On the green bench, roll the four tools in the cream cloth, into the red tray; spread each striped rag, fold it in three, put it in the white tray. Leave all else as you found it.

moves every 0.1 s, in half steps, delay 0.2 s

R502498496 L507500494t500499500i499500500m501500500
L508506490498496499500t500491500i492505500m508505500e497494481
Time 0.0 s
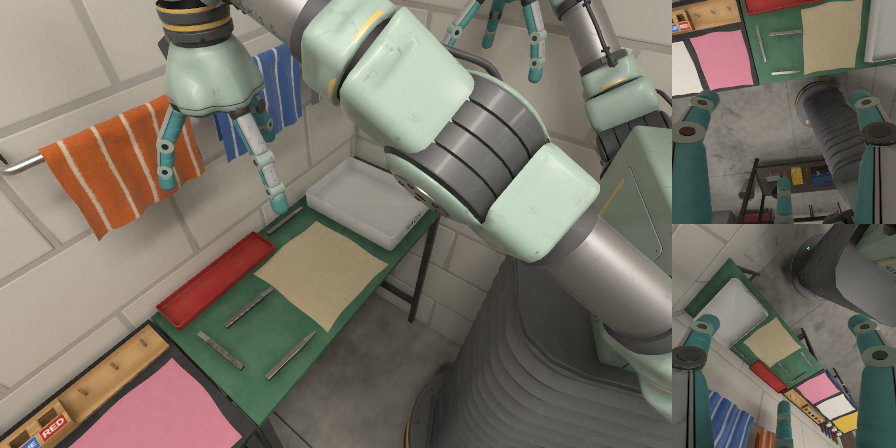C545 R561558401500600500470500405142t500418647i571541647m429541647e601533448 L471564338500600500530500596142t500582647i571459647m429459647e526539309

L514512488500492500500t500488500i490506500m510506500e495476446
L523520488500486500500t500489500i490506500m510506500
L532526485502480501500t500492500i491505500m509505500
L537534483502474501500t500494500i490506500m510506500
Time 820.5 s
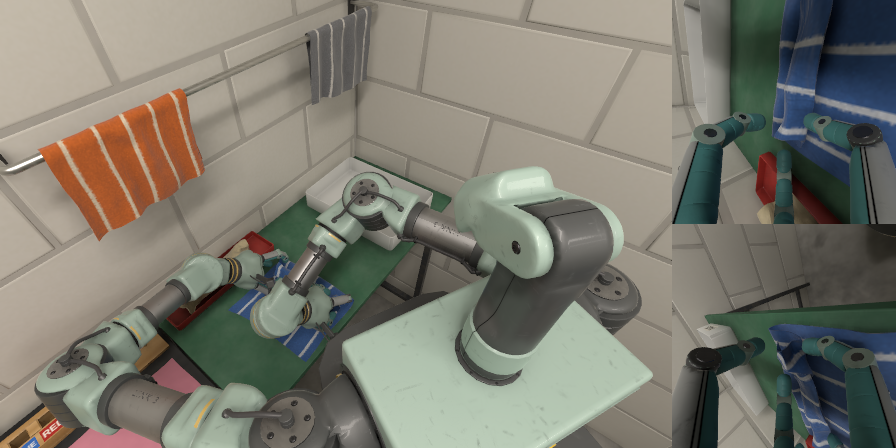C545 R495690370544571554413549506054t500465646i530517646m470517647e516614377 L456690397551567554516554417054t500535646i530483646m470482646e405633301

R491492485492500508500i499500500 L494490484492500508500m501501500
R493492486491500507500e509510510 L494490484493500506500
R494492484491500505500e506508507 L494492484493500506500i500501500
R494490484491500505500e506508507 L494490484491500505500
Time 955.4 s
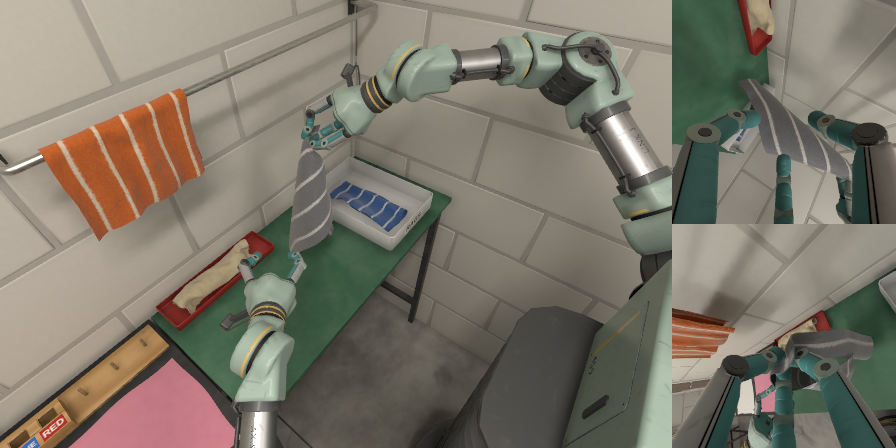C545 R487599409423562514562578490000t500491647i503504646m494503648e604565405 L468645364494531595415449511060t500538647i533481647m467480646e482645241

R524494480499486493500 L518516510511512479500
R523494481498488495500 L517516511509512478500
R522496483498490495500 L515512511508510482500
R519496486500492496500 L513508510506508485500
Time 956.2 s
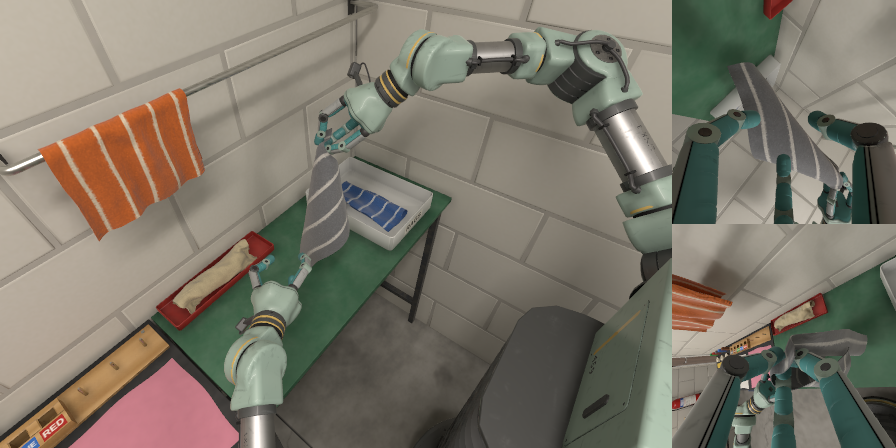C545 R493598403426567503567574497000t500491647i503504646m494503648e608566407 L472650367509521597407466516060t500538647i533481647m467480646e485651243

hold
hold
hold
hold
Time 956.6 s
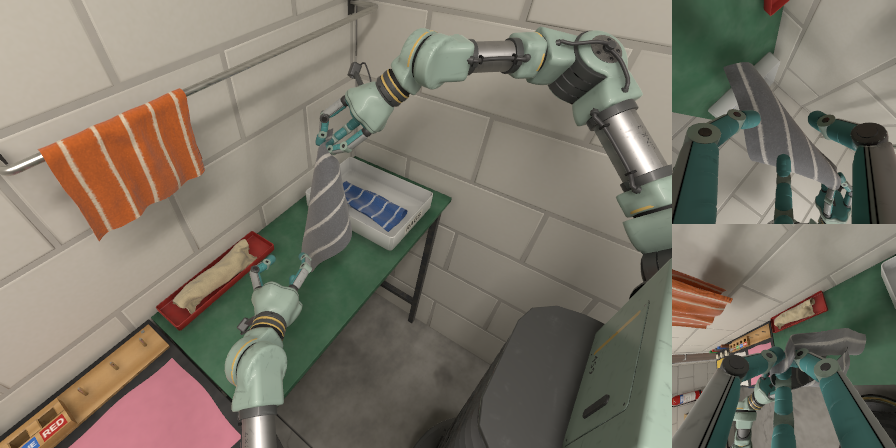C545 R494598403426567503567574497000t500491647i503504646m494503648e608566407 L472650367509521597407466516060t500538647i533481647m467480646e485651243

L504496502
hold
hold
hold
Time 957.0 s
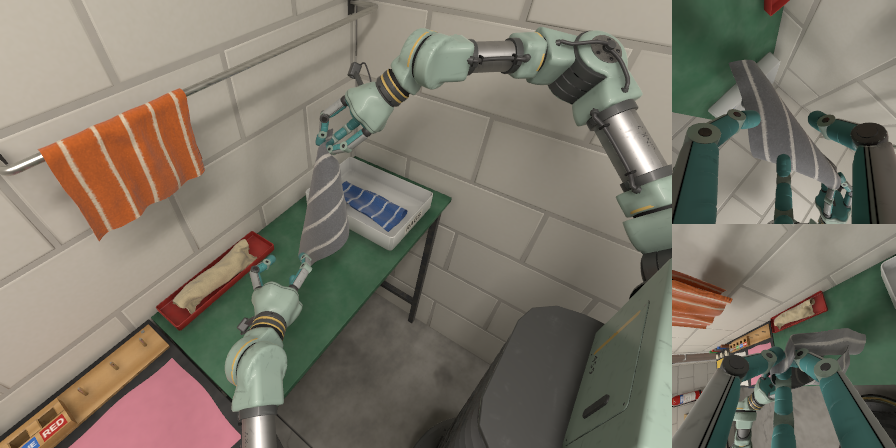C545 R494598403426567503567574497000t500491647i503504646m494503648e608566407 L472650367509521597407466516060t500538647i533481647m467480646e485651243

hold
hold
hold
hold
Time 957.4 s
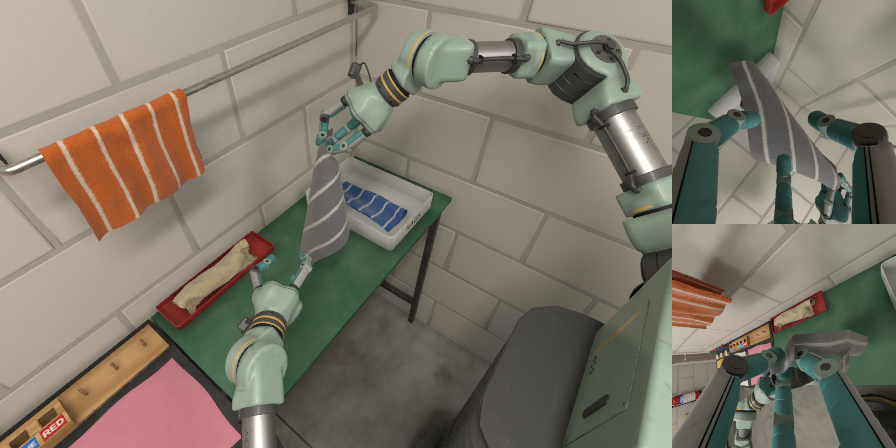C545 R493598403426567503567574497000t500491647i503504646m494503648e608566407 L472650368509521597407466516060t500538647i533481647m467480646e485651243

hold
hold
hold
hold
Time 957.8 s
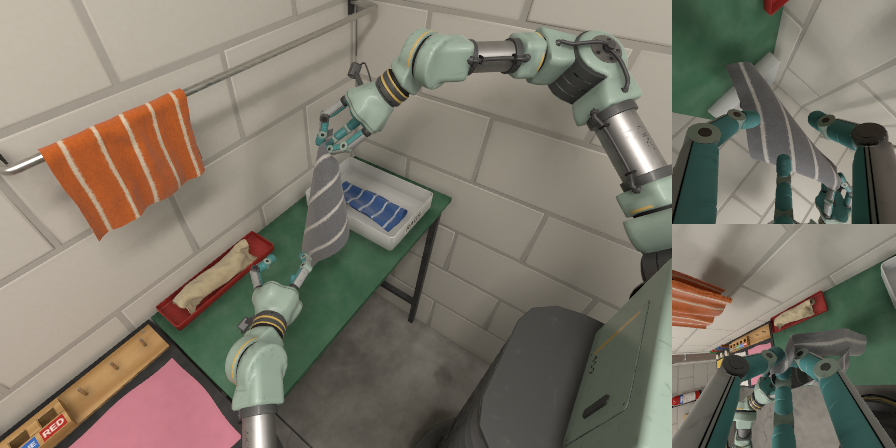C545 R493598403426567503567574497000t500491647i503504646m494503648e608566407 L472650368509521597407466516060t500538647i533481647m467480646e485651243

hold
hold
hold
hold
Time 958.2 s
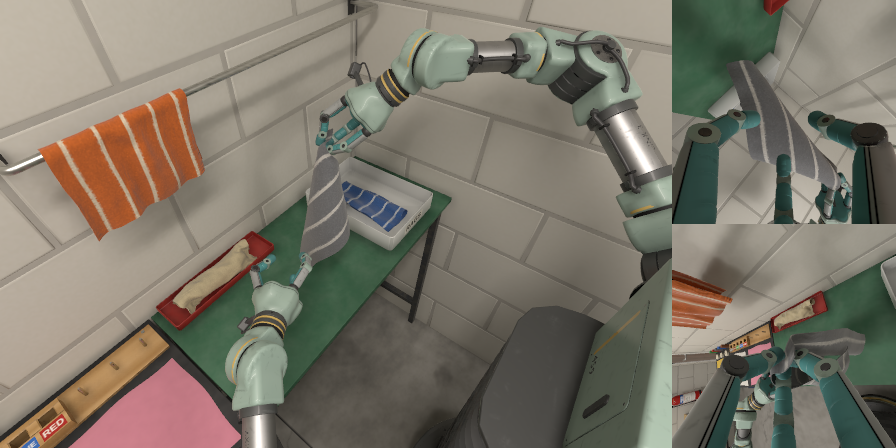C545 R493598403426567503567574497000t500491647i503504646m494503648e608566407 L472650368509521597407466516060t500538647i533481647m467480646e485651243

hold
hold
hold
hold
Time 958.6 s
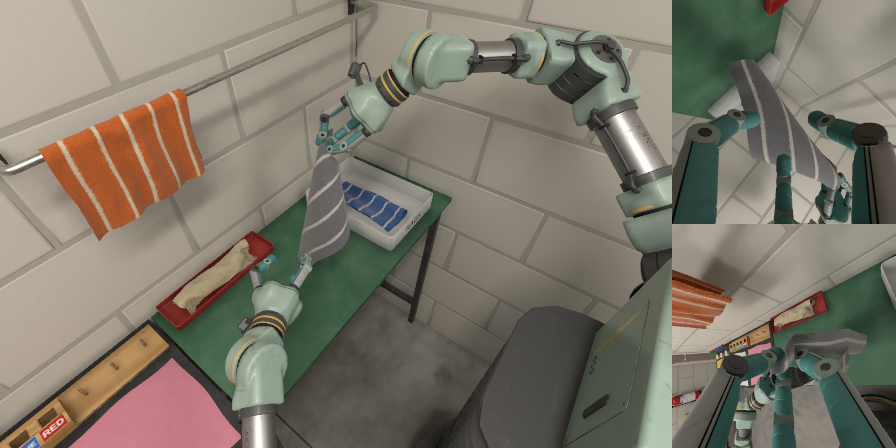C545 R493598403426567503567574497000t500491647i503504646m494503648e608566407 L472650368509521597407466516060t500538647i533481647m467480646e485651243

hold
hold
hold
hold
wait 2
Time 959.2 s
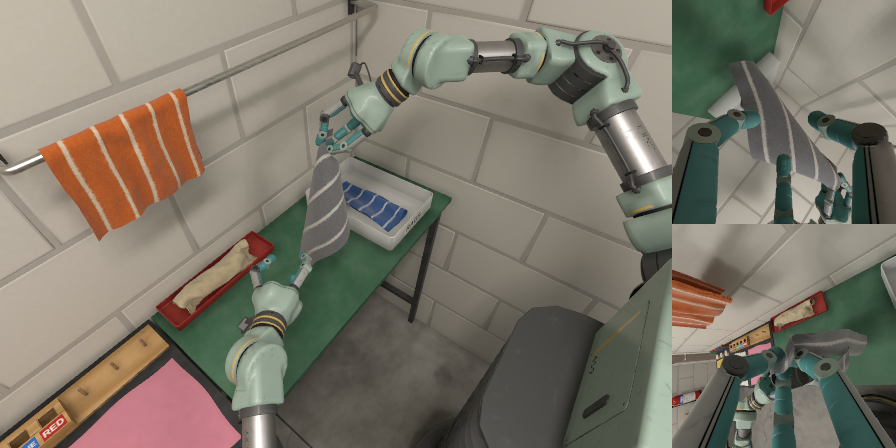C545 R493598403426567503567574497000t500491647i503504646m494503648e608566407 L472650368509521597407466516060t500538647i533481647m467480646e485651243

hold
hold
R501496498499504502500 L503498497498498504500t500496500i497502500m503502501
R500494500499508502500 L505498498497496507500
R497490501500512500500 L508498497496492514500t500498500i498501499m501501500
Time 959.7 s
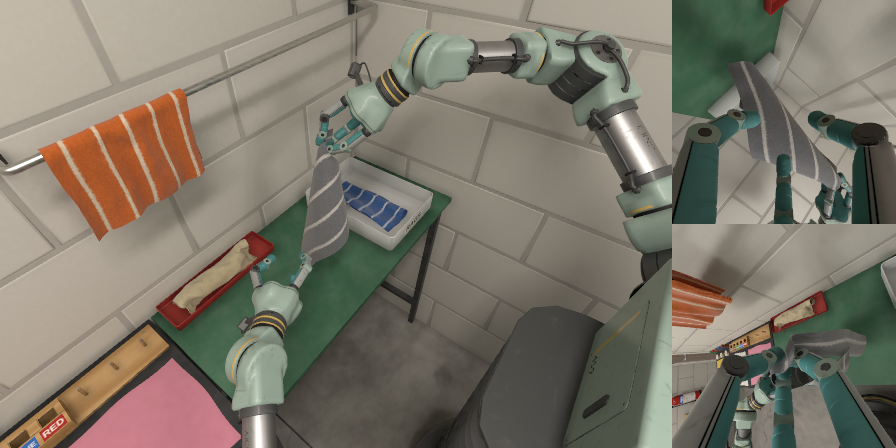C545 R493598403426567504567574496000t500491647i503504646m494503648e608566407 L472650367508521597407465516057t500536647i532482647m468481647e485651243

R497488501502514501500 L508498497495488517500t500494499i492504498m507504498
R496486500502518501500 L510500498495484522500t500499500i499500500m502501500
R494486500502522501500 L512500498494484524500m501501500
R493484501500524500500e478470469 L513500499494482524500
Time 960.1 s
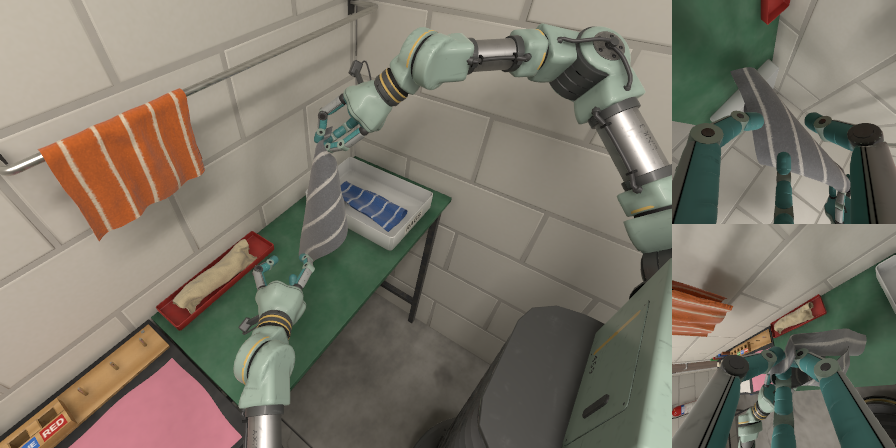C545 R492597404426567511566574491000t500491647i503504646m494503648e607563405 L473651367499524597411456510048t500532646i527484646m472483646e485650242

R492484503500524500500e479470467 L511498500494482526500
R493486501499524502500i466478463 L511498500494480526500t500501500
R493486501501524503500 L510498502494482526500
R493486501501524503500 L510498502494482526500
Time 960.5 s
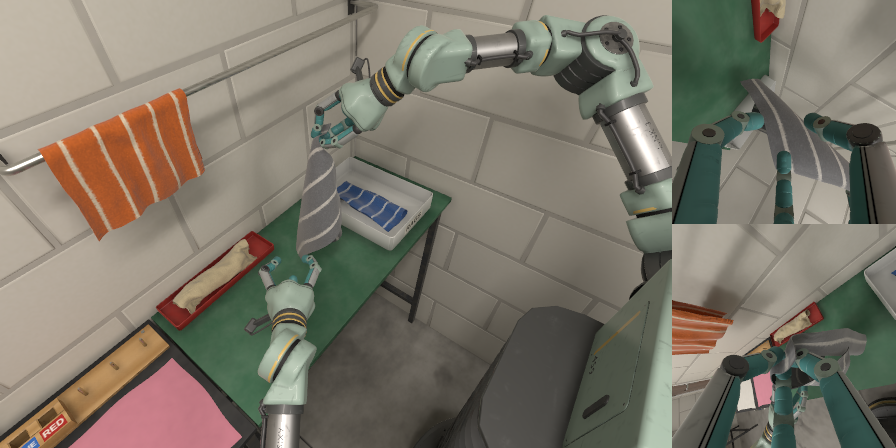C545 R491595405428567520565574482000t500491647i503504646m494503648e604557399 L474651367487527595416445504051t500533647i529483647m471483647e487656244

R492486503502522501500 L512498503494482526500
R492486503500522500500 L512498503493480527500
R492486503500524500500 L511500505494480526500
R493488501499524502500 L511498505494482526500
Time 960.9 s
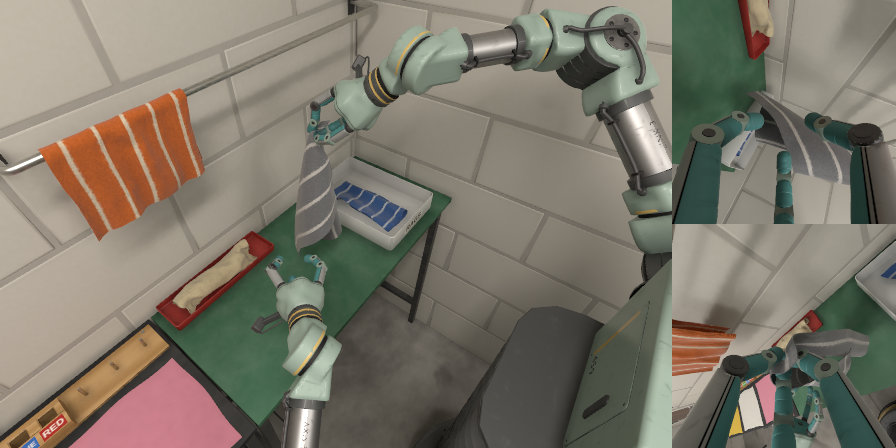C545 R489593406431566530561575474000t500491647i503504646m494503648e601553394 L475651368473527592426433498052t500534647i529483647m471483647e490661248

R493486501501524503500 L510498507494482526500
R493488501502522501500 L512498507497484527500
R493486501502524501500 L512498507499484528500
R493488501500524500500e465500474 L513498510504486528500
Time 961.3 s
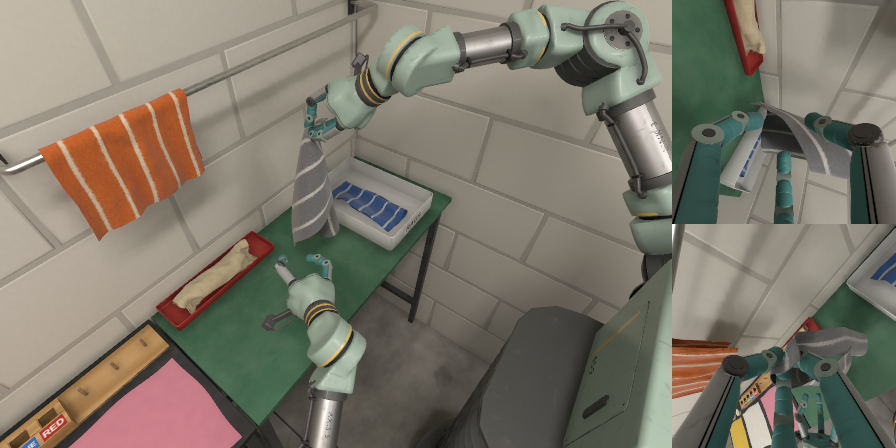C545 R488591406435566539556575466000t500491647i503504646m494503648e597550389 L476651369459525588437422493052t500534647i529483647m471483647e494666254

R492488499499524502500e464504478 L516498513505486528500
R493490501499524502500e463508480 L517498516507488529500
R492490503502522501500e462508477 L520500519507488529500
R492490503502522501500e460510477 L519498521507488529500
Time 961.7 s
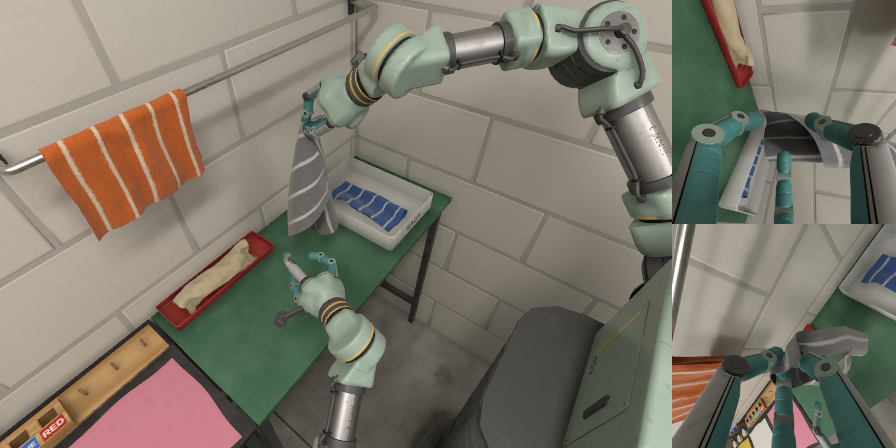C545 R486589407442565549550576457000t500491647i503504646m494503648e592549384 L478651371447513584454412485052t500534647i529483647m471483647e500672258

R491488501502524501500e458512476 L521498522507488529500
R492488499500524500500e457510473 L521498522507488529500
R491488501500524500500e457510469 L521498522507488529500
R491490501500524500500e457512469 L521498522507488529500
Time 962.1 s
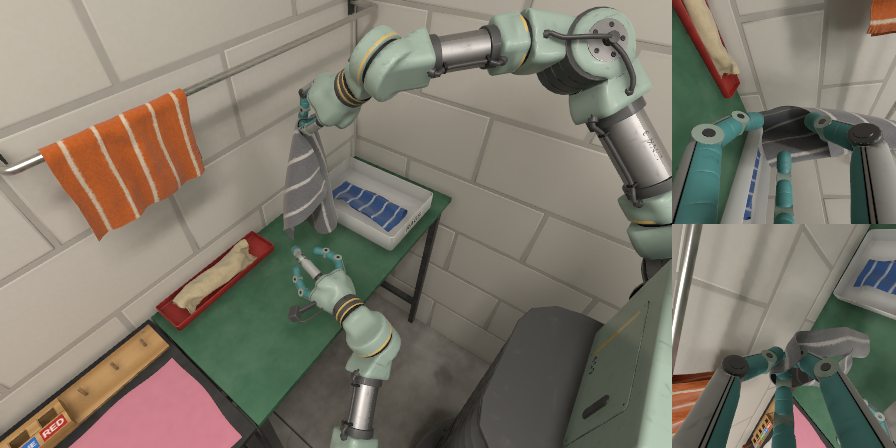C545 R484588408449565556544576452000t500491647i503504646m494503648e586550380 L481651375441502581469407479052t500534647i529483647m471483647e506678263

R492492503502524501500e456518471 L519498521507488529500
R491490501502522501500e455522472 L517498520509492530500
R491490501502522501500e454524474 L516496520514496530500
R491490501502522501500e451528473 L516496518516498529500
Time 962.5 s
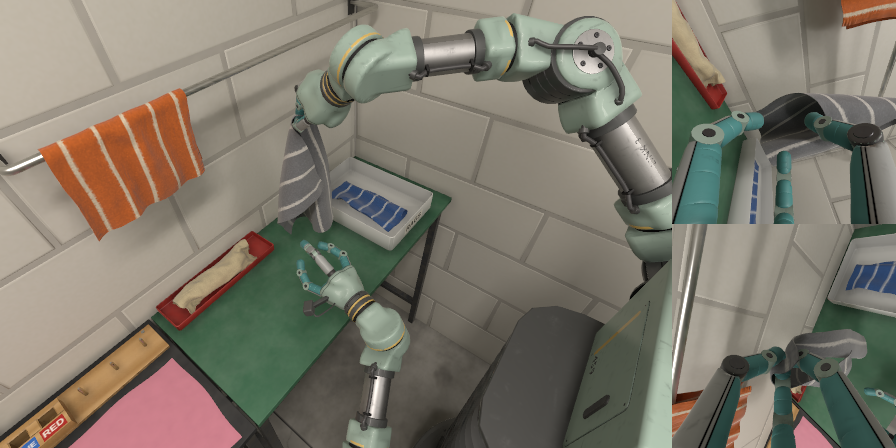C545 R483587409457565563537576447000t500491647i503504646m493502648e579551375 L484651378437488576487404474052t500534647i529483647m471483647e512681268

R491490501502524501500e449532472 L516496518517500527500
R491490501502524501500 L515498517516500529500
R493492501499524502500t500532476 L512496518516500529500
R493492501501524503500 L512498518516500529500
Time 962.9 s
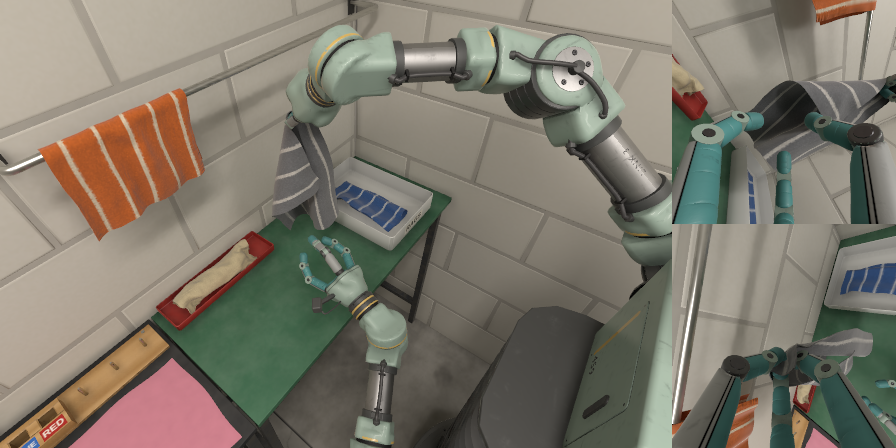C545 R481585409466565568529576443000t500492647i501505645m493500647e572555370 L486650382439471574502407465052t500534647i529483647m471483647e515683270

R493492501502522501500 L515496517517502527500
R491490501502522501500 L513496516517502527500
R494490500500520500500 L510496513516500524500
R494494498500516500500 L508496512511500520500
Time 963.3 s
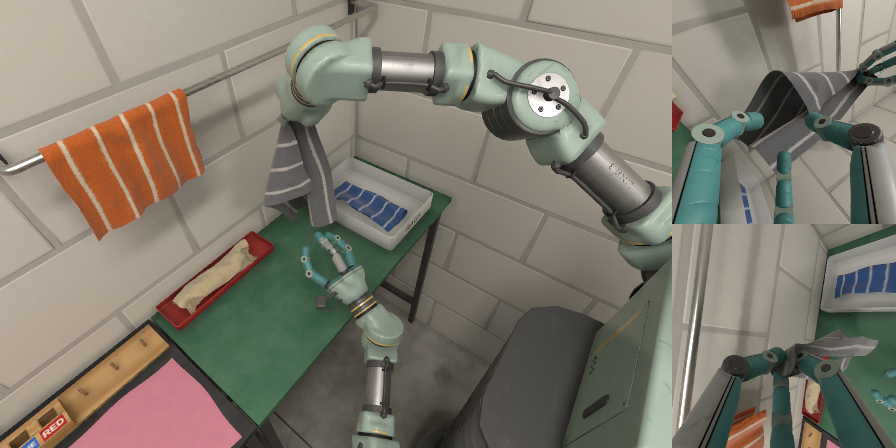C545 R479584410476564573520577439000t500492647i501505645m493500647e563561363 L488650385447452570519413455052t500534647i529483647m471483647e517683273

R501498498500512500500 L508496508509500515500
hold
hold
hold
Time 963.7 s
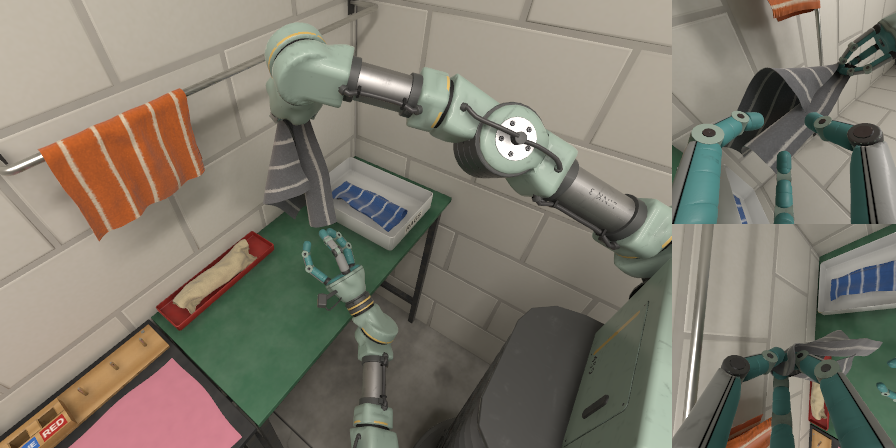C545 R478584410481565574516576437000t500492647i501505645m493500647e555570354 L489650386451445567525417450052t500534647i529483647m471483647e517681276

hold
L502496501
hold
hold
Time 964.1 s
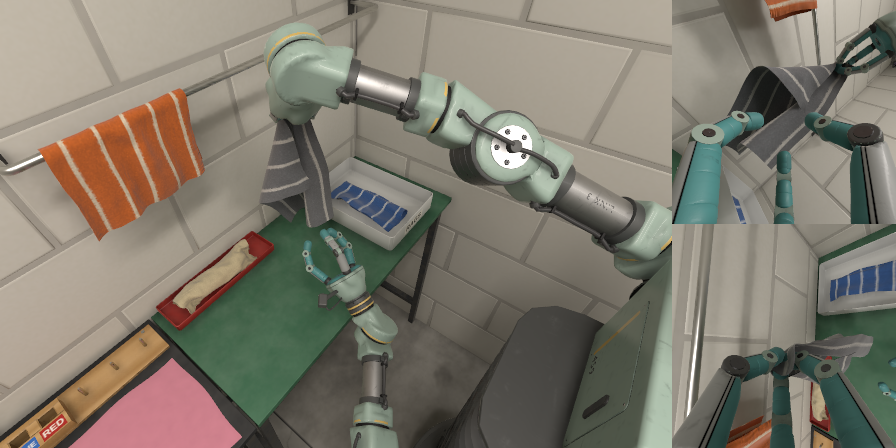C545 R478584410481564574516577438000t500492647i501505645m493500647e554570354 L489649386451445567525417450052t500534647i529483647m471483647e517681276

hold
L500496500
hold
hold
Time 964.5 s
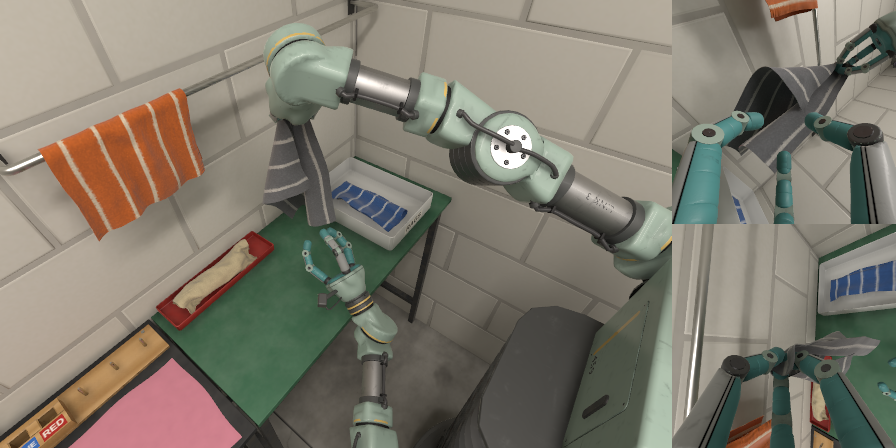C545 R478584410481564574516577438000t500492647i501505645m492500647e554570354 L489649387451445567525417450052t500534647i529483647m471483647e517681277

L503496499
hold
hold
hold
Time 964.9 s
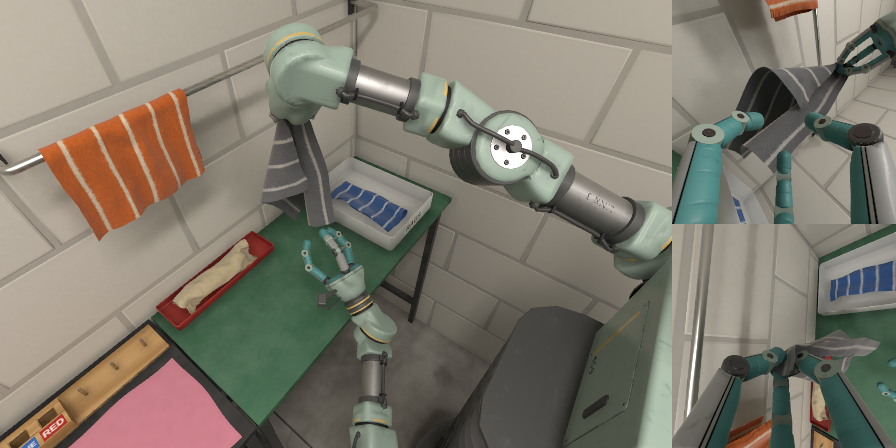C545 R478584410481564574516577438000t500492647i501505645m492500647e554570354 L489649387451445567525417450052t500534647i529483647m471483647e517681277

hold
hold
hold
hold
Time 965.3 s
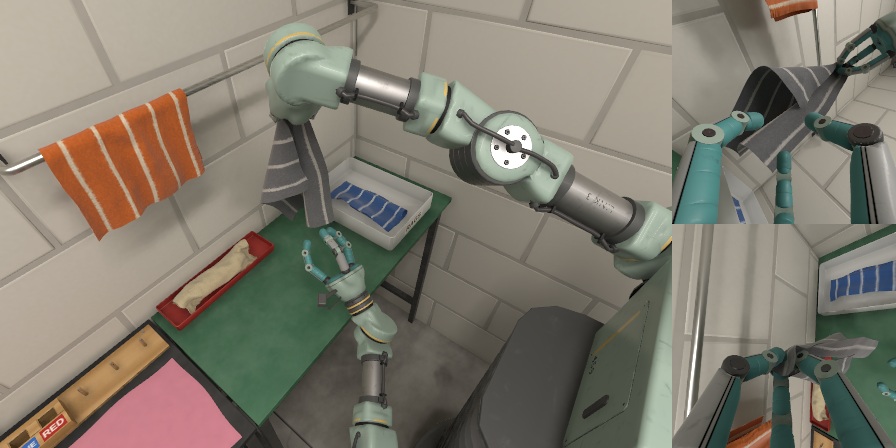C545 R478584410481564574516577438000t500492647i501505645m492500648e554570354 L489649387451445567525417450052t500534647i529483647m471483647e517681277

hold
hold
hold
hold
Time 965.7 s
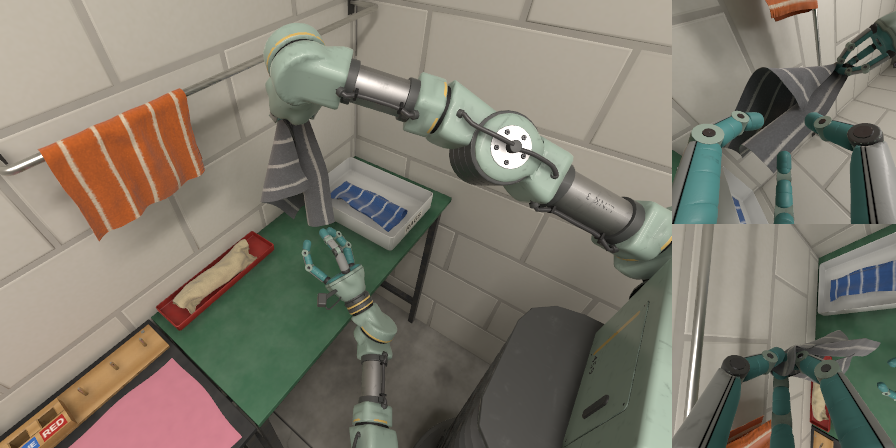C545 R478584410481564574516577438000t500492647i500505645m492500647e554570354 L489649387451445567525417450052t500534647i529483647m471483647e517681277

hold
hold
hold
hold
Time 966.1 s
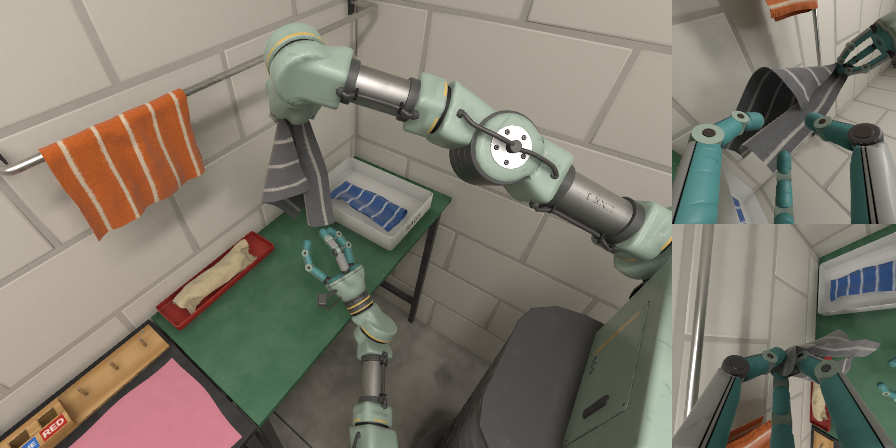C545 R478584410481564574516577438000t500492647i500505645m493500647e554570354 L489649387451445567525417450052t500534647i529483647m471483647e517681277

hold
hold
hold
hold
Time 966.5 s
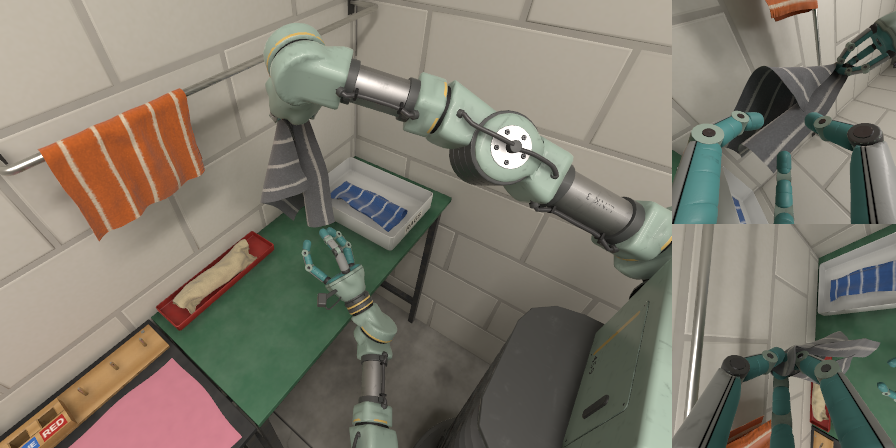C545 R478584410481564574516577438000t500492647i500505645m493500647e554570354 L489649387451445567525417450052t500534647i529483647m471483647e517681277

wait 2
L491488505501502503500t500495500i495503500m504502500
L478480510503504503500
L470474515505504504500t500495500m504502500
L469472517505504504500t500495500i496502500m504503500
L471472518505504504500t500496499i495503498m504503499
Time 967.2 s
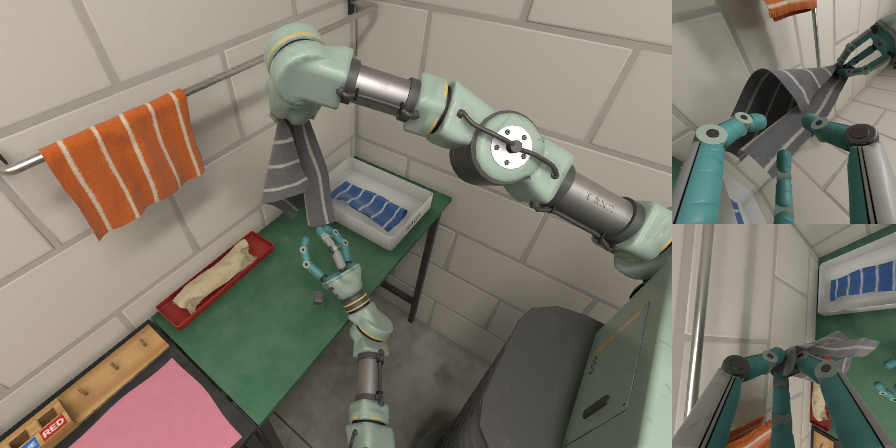C545 R478584410481564574516577438000t500492647i500505645m493500647e554570354 L486647388453443567526418449043t500529647i525486647m474485647e514679278

L473470519505504504500t500490496i487507494m512507495
L474472520505504504500t500498499i497502499m503501499
L474470520505504504500t500501501i503498501m499499501
L475470522505504504500i506496503
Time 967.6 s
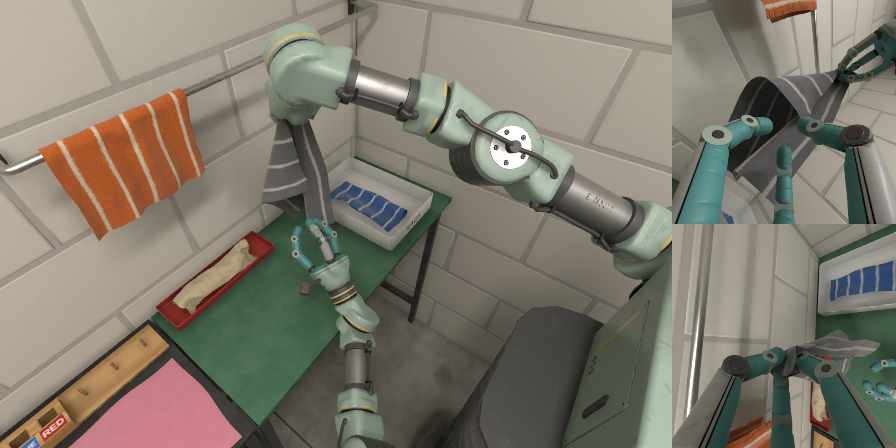C545 R478584410481564574516577438000t500492647i500505645m493500647e554570354 L480642392456439566527421445026t500522645i517490644m482489644e511674282

L477468525506504502500
L479468528506504502500
L481468529506504502500
L487468525505504504500
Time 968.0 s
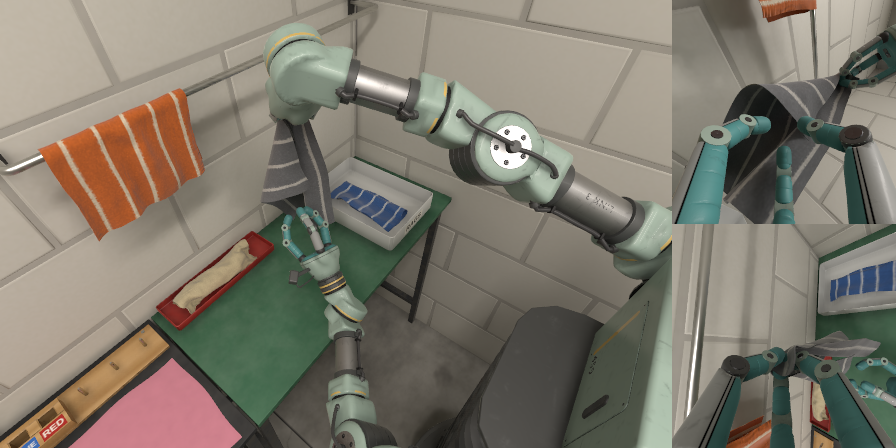C545 R478584410481564574516577438000t500492647i500505645m493500647e554570354 L476638396458437565527423442035t500525646i522487646m478487646e509669287

L492468518503504503500
L497470512
L500470504
L502472501
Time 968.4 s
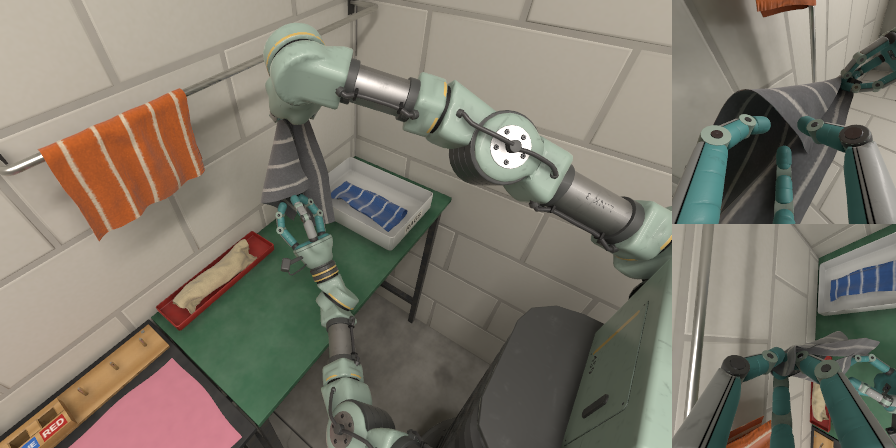C545 R478584410481564574516577438000t500492647i500505645m493500647e554570354 L474632400461435565527424440035t500525646i522487646m478487646e508664292

L503472497502500501500
L505474498
L505476498
L505476498
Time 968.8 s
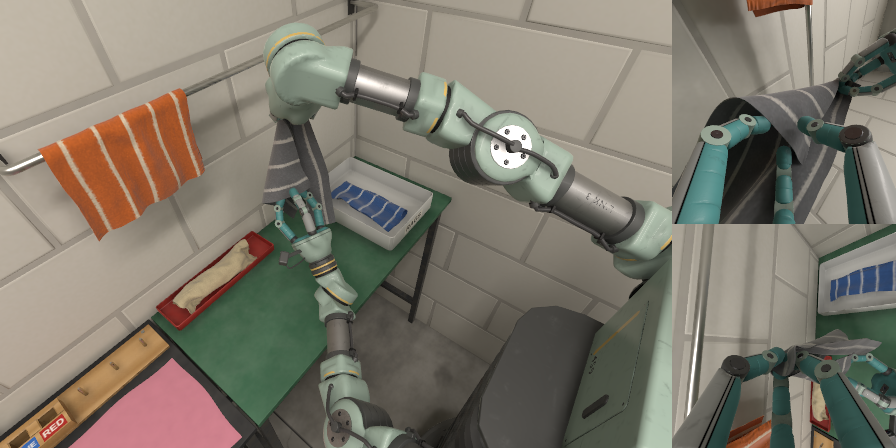C545 R478584410481564574516577438000t500492647i500505645m493500647e554570354 L474629400461434565527425440035t500525646i522487646m478487646e508663292

L505478498
hold
L503490497
hold
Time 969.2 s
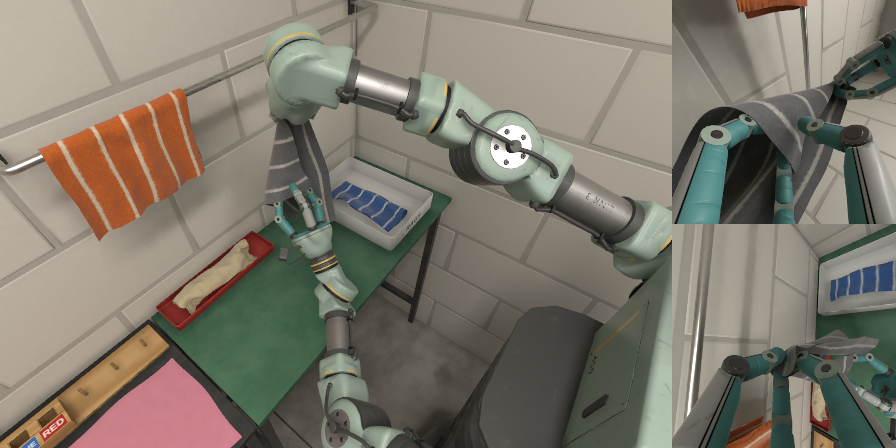C545 R478584410481564574516577438000t500492647i500505645m493500647e554570354 L475626400461434565527425439035t500525646i522487646m478487646e507662292

hold
hold
hold
hold
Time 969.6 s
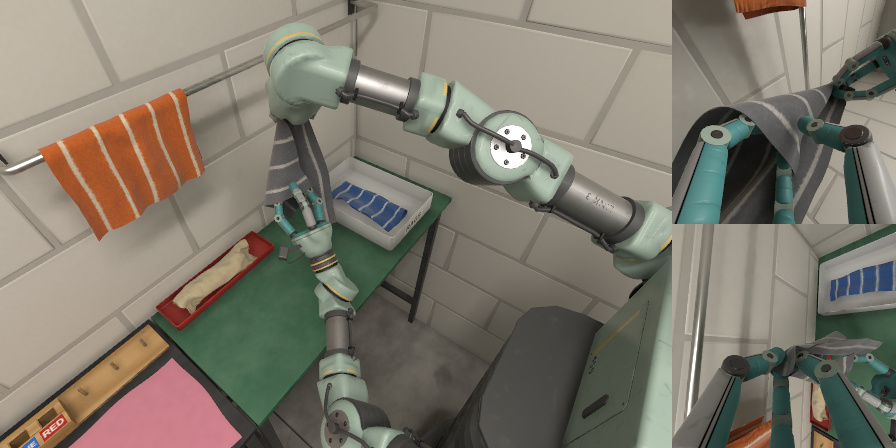C545 R478584410481564574516577438000t500492647i500505645m493500647e554570354 L474625400461434565527425439035t500525646i522487646m478487646e507662292

hold
L505498498
hold
hold
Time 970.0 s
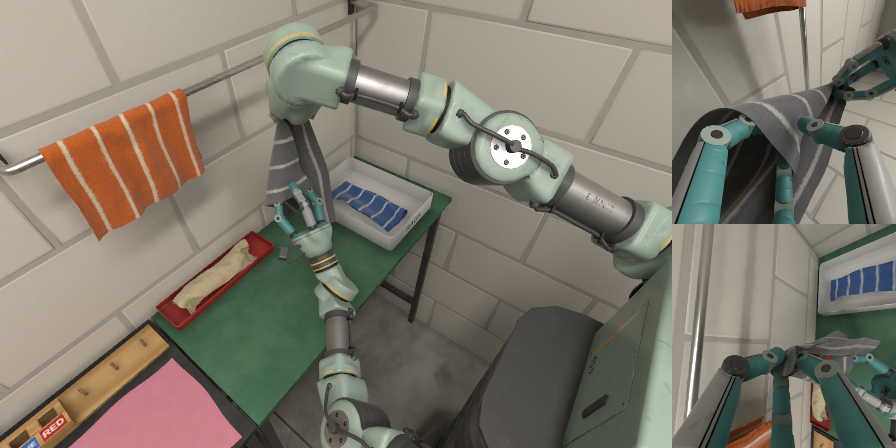C545 R478584410481564574516577438000t500492647i500505645m493500647e554570354 L474625400461434565527425439035t500525646i522487646m478487646e507662292

L503496497
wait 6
L504494500t500495500i497502500m504502500
L508492501
L511492500t500495500i496502500m504502500
L513492501t500495500i496502500m504502500
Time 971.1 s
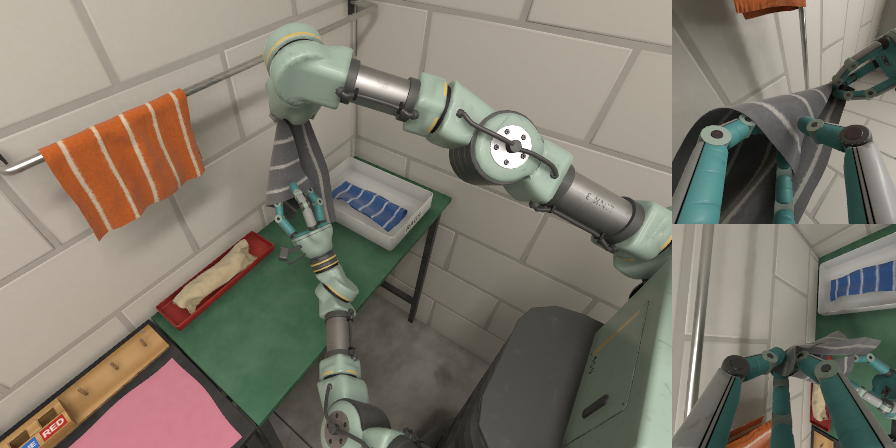C545 R478584410481564574516577438000t500492647i500505645m493500647e554570354 L475625400461434565527425439032t500523647i521487646m479488646e507662292

L513494501498500499500t500495500i497502500m504502500
L513494501t500495500i496503500m504502500
L512496498t500495500i496503500m504503500
L513496499t500495500m504503500
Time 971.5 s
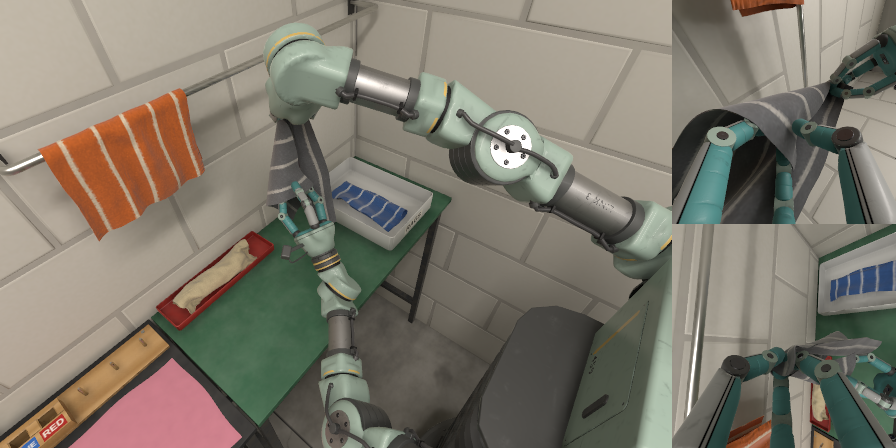C545 R478584410481564574516577438000t500492647i500505645m493500647e554570354 L476625400461435565527425440021t500517647i517490646m484490646e507663292

L513496499t500495500i496502500m504503500
L513496499t500495500i496502500m504502500
L512498498t500495500i496502500m504502500
L512498498t500495500i496502500m504502500
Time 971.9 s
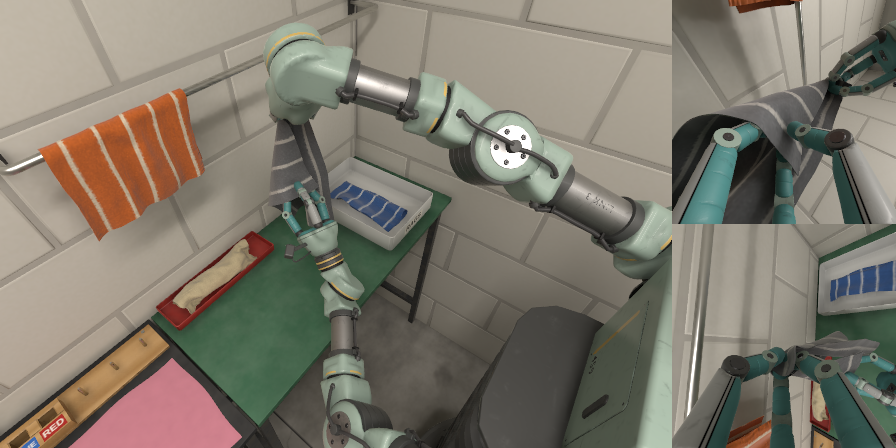C545 R478584410481564574516577438000t500492647i500505645m493500647e554570354 L478625400461435565527424440010t500511647i513493646m488493647e508664292

L510498498t500495500i496503500m504503500
Lt500495500i496503500m505503500
L505498498t500493499i495503499m505504499
L505498498t500498499i494504499m507504499
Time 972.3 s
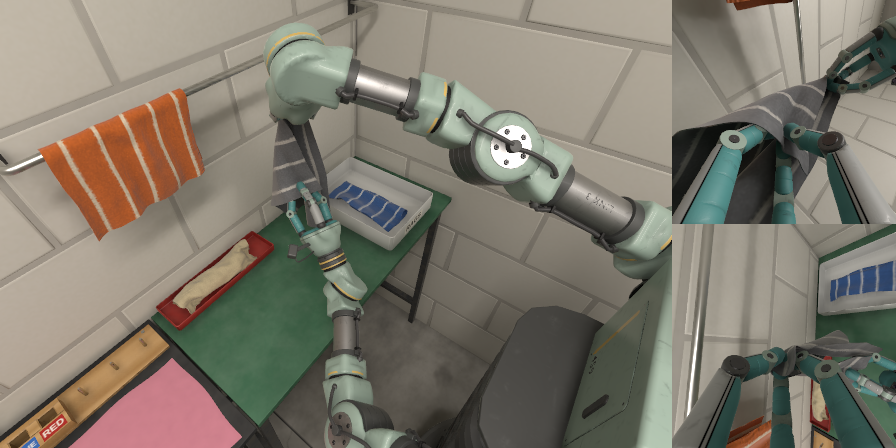C545 R478584410481564574516577438000t500492647i500505645m493500647e554570354 L479625400461435565527424440004t500507648i510494647m491494648e508664291

Lt500498498i493505498m503503498
Lt500496498i496503498m504503498
Lt500482491i482510488m518511487
Lt500470481i470518473m532519473
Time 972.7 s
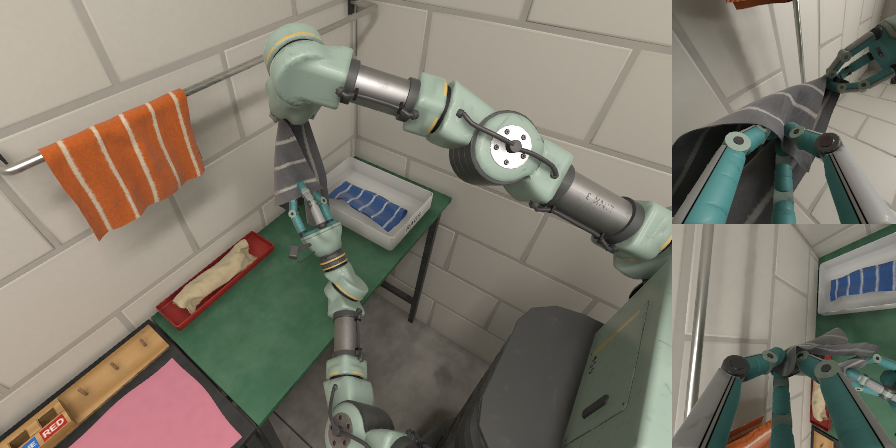C545 R478584410481564574516577438000t500492647i500505645m493500647e554570354 L480625400461435565526424440003t500509649i508495649m492495649e508664291

Lt500464473i462523460m539524459
hold
hold
L503498497i466523464
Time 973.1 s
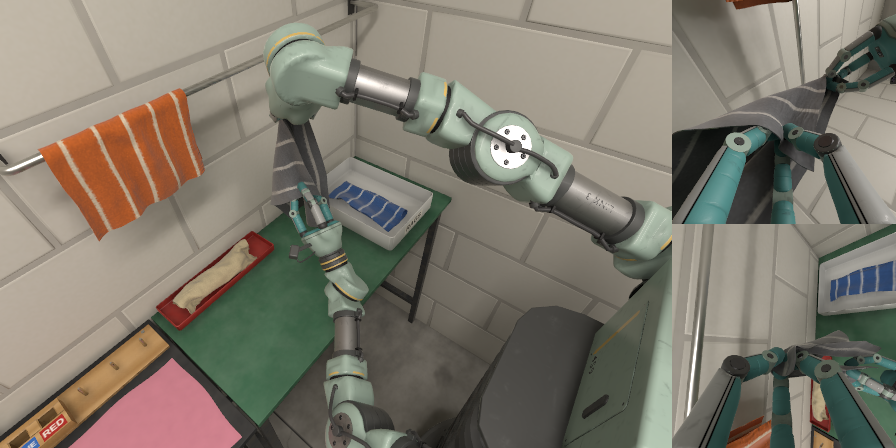C545 R478584410481564574516577438000t500492647i500505645m493500647e554570354 L480625400461435565526424440000t500506648i504494646m495493647e508664291

Lm536525461
L503496497500500500500
hold
hold
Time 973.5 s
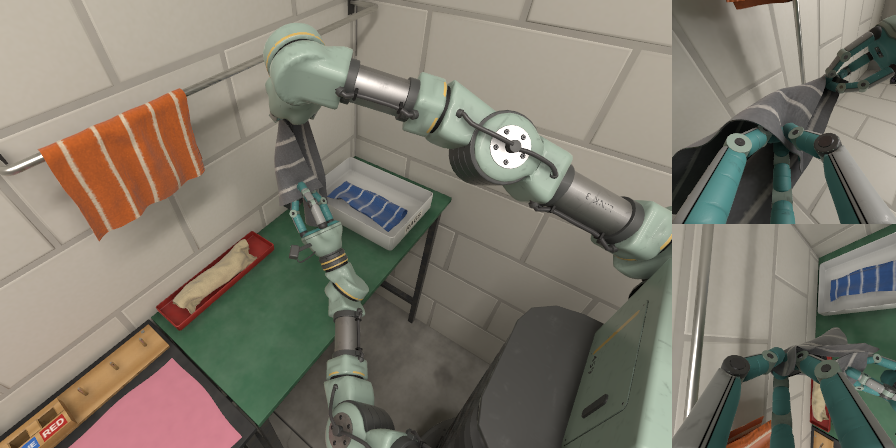C545 R478584410481564574516577438000t500492647i500505645m493500647e554570354 L480625400461435565526424440000t500506648i504495646m495494647e508665291

hold
hold
hold
hold
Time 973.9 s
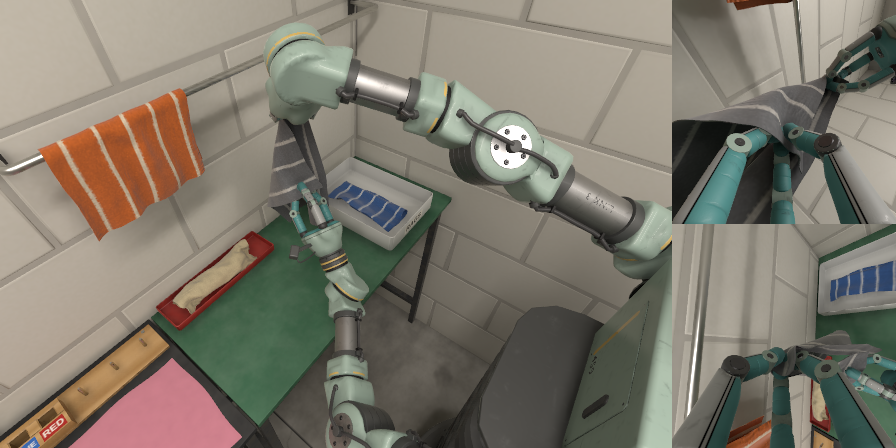C545 R478584410481564574516577438000t500492647i500505645m493500647e554570354 L480625400461435565526424440000t500506648i504495646m495494647e508665291

hold
hold
hold
hold
